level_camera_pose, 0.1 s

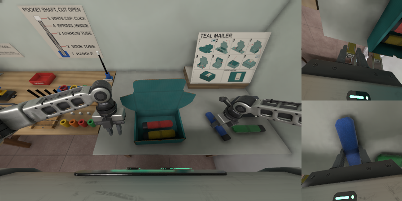R 378 550 218, 0 100 0, 94 0 33, 40. L -157 448 142, 2 94 -34, 100 0 5, 28. Base. Head 0 55. Camera 1325, 0 82 57, 100 0 0
R594638305500600500594500533040 L461612285502594466600500505028 B500500500 E500500

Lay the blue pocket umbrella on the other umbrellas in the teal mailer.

R594633305500600500594500533032 E499499
